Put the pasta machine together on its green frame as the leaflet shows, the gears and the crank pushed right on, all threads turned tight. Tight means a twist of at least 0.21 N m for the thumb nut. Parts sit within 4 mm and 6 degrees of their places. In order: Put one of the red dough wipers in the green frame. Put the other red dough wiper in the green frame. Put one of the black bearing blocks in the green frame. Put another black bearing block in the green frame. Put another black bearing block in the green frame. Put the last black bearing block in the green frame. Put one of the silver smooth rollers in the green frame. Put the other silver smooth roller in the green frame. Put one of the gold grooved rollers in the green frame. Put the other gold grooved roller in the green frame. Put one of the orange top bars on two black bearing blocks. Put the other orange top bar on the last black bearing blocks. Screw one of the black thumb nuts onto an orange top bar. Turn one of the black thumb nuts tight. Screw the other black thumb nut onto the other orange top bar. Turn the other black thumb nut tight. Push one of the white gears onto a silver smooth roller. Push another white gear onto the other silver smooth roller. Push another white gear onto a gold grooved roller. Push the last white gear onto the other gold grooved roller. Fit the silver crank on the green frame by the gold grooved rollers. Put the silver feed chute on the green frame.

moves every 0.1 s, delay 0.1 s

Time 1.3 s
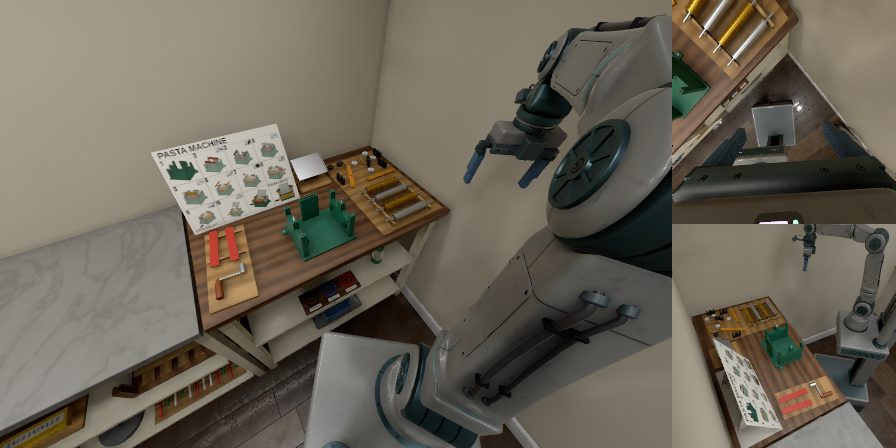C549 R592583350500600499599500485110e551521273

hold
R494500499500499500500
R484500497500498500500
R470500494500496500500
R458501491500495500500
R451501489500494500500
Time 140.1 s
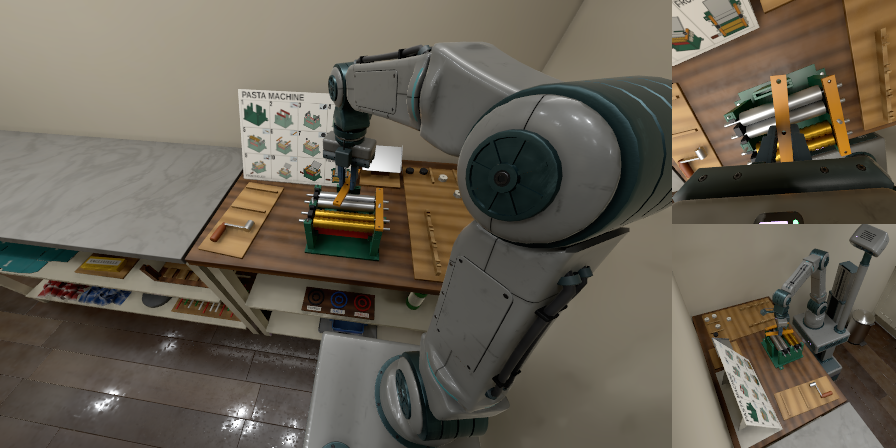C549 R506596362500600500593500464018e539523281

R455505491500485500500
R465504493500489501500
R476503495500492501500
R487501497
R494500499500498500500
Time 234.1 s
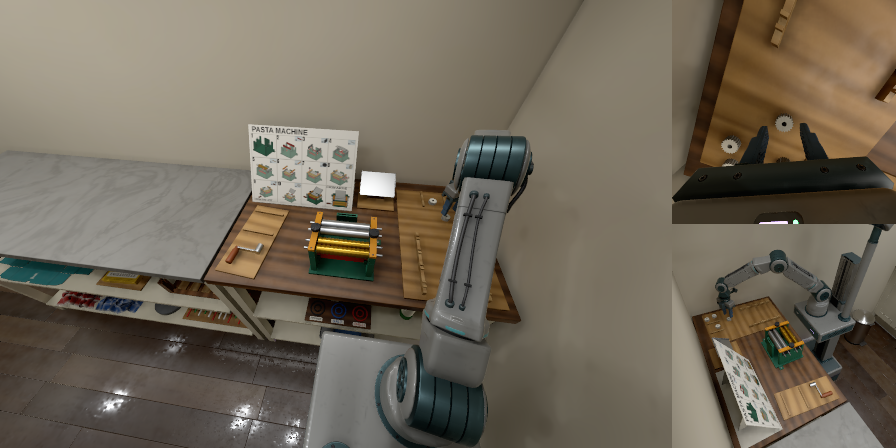C549 R608654395499600500407499462044e566556329

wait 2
R500506500
R500513501
R500516501
R499515500
R499513500
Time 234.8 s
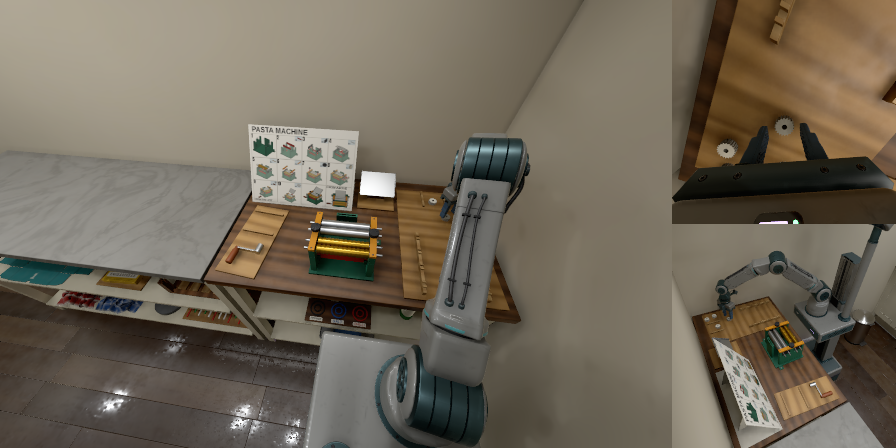C549 R608658396500600500407499462044e566558330

R500510500
R500506500
R500503499
R500502500
hold
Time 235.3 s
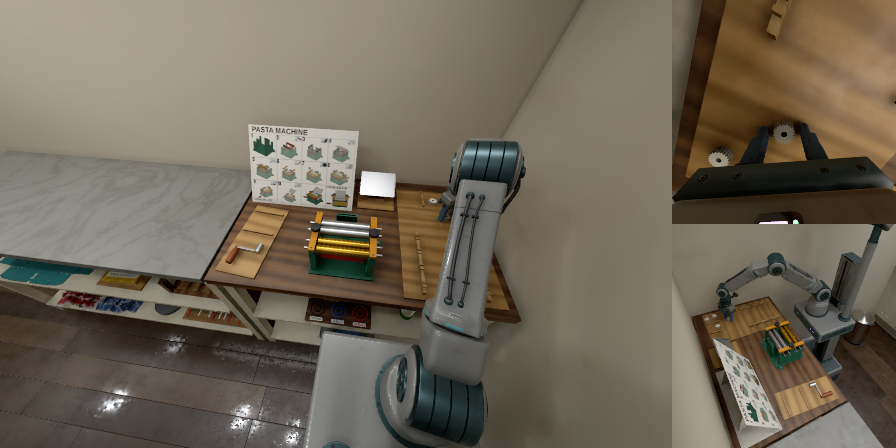C549 R608662396499600500407499462044e567560332

hold
R500499500500500500460
R500499500500500500460
R500500500500500500473
hold
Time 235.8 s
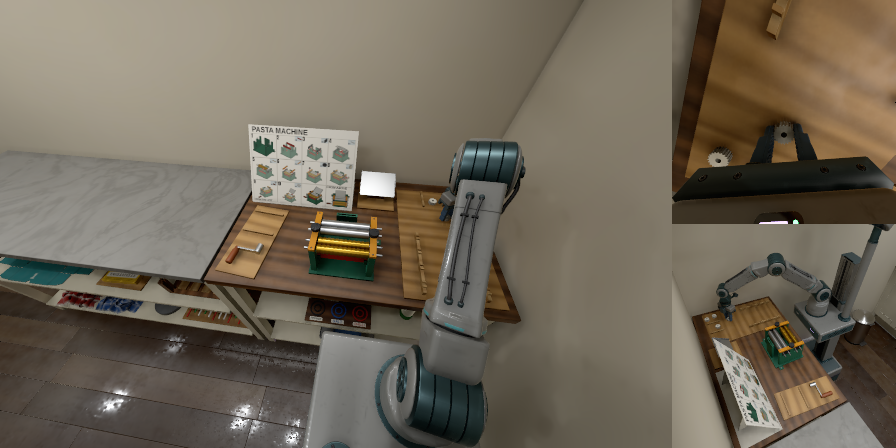C549 R608663396499600500407499462027e567560332

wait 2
R496492498500501502500
R491486495499501506500e506492492
R484485491498503511500
R479488488498504515500
R474490487498504517500
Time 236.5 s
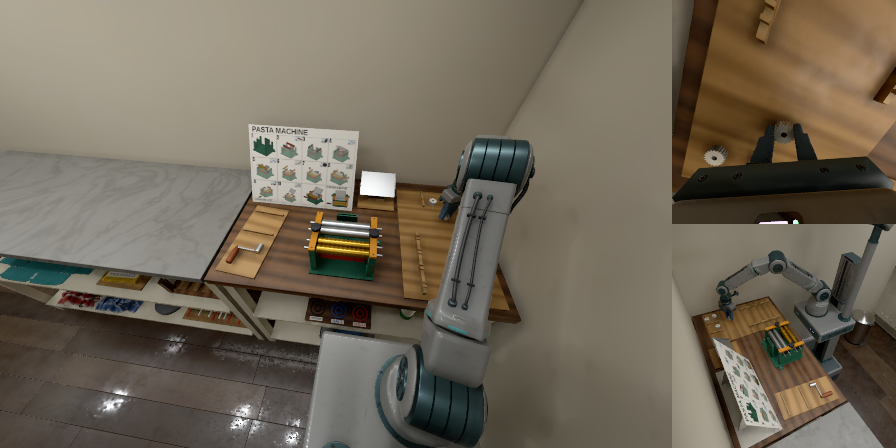C549 R603658393488599498407488465027e570557328

R473489486498505518500
R473490485497505519500
R473490485497505519500
R473489485498505518500
R474489485498505518500
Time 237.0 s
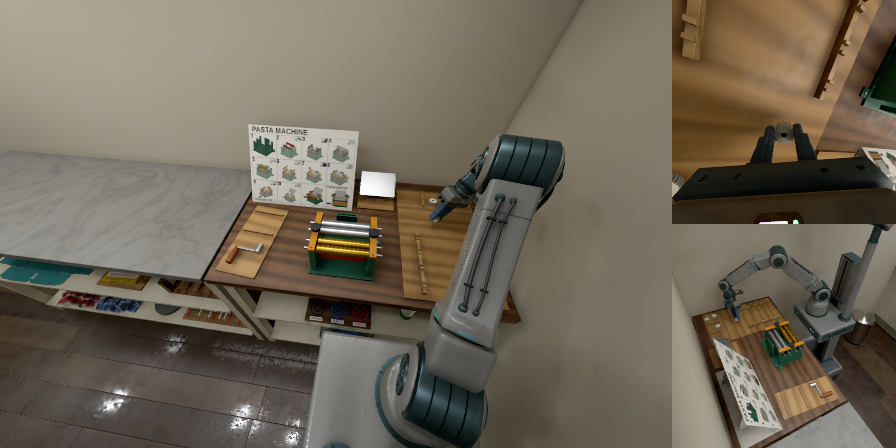C549 R589652386457590497413457475027e575553323

R474489484497504518500
R475489485497504518500
R475489486498505518500
R474490486498505519500
R474491486497504519500
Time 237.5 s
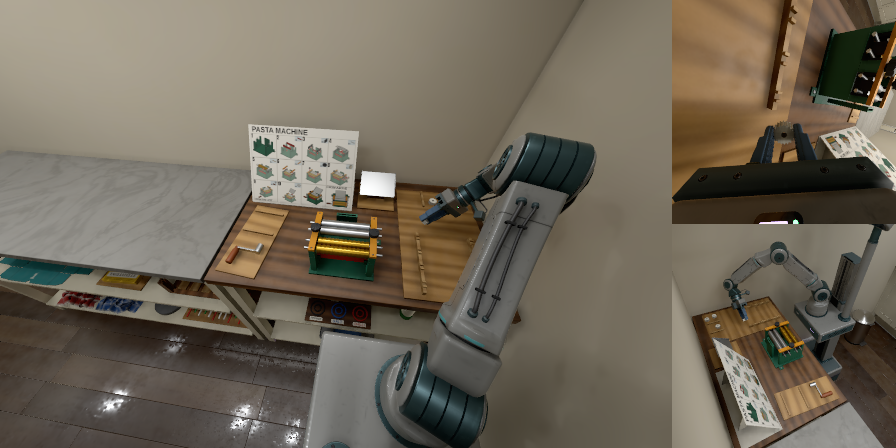C549 R576647379432573498428433483027e579552319

R474491486497504518500
R474492487498505518500
R474493487498505518500
R474494488498505518500
R474495489498504518500
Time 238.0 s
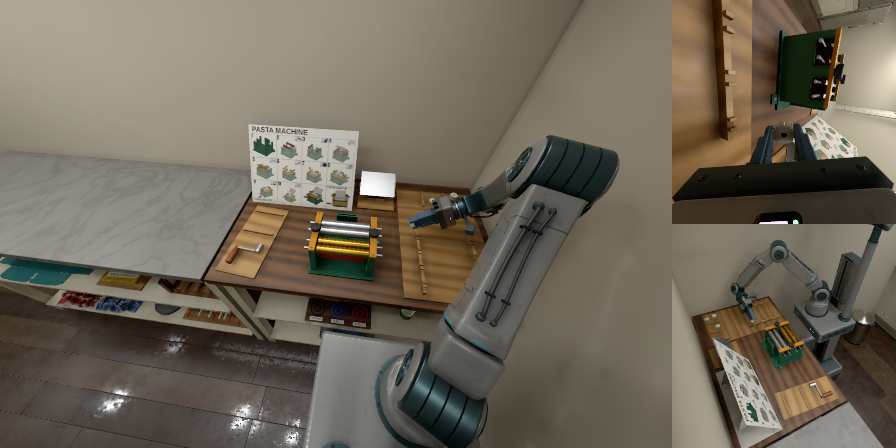C549 R562642371412547503453412491027e583552317

R474496489498504518500
R475497490497505518500
R476497490497505518500
R477498491498504516500
R482500493499503513500
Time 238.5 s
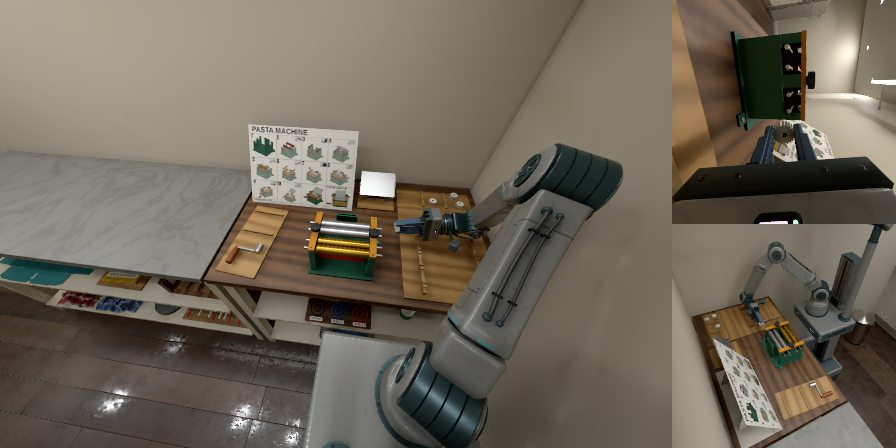C549 R547640365401513511487401499027e589557318

R487500495499502509500
R492500497499501505500
R496500498499501503500
R498500499
R499500499500500501500
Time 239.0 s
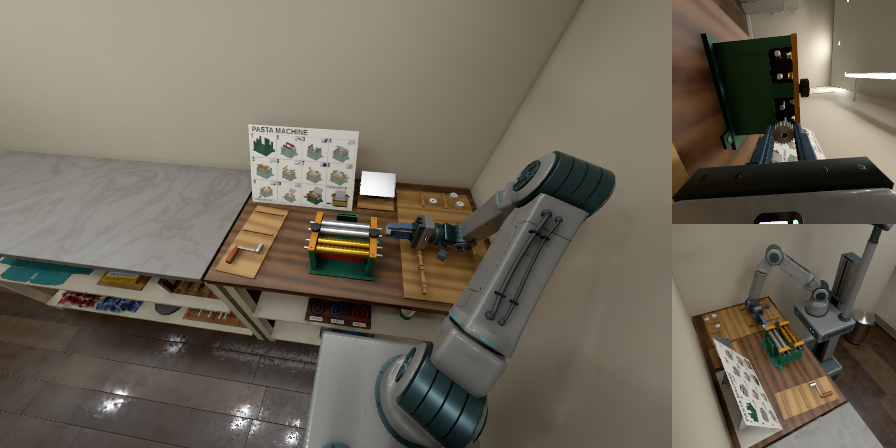C549 R542640364401501514499400501027e591560319

R499500500
R499500500
hold
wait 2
R496500500e502501499
R493500501
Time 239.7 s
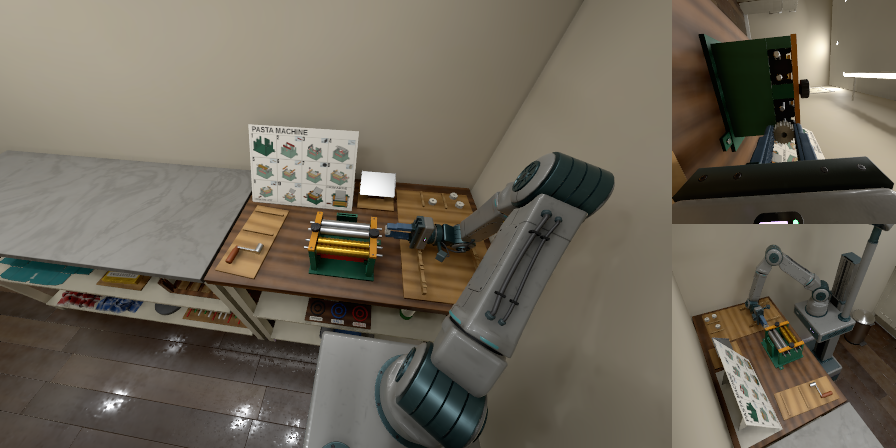C549 R542640363401500514500400500027e591560319

R494500501
R496500501
R495500501
R494500501
R496500500
